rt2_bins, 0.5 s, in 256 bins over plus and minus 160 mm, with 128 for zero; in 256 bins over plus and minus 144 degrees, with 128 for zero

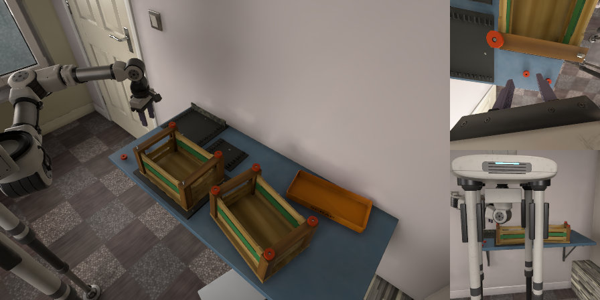R 697 88 192, 1 -1 -100, -93 -38 0, 46. Base. Camera 243 -721 873, 54 46 -70, 65 -76 1

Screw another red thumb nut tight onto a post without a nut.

0 120 170 52 128 128 165 148 128 128 128
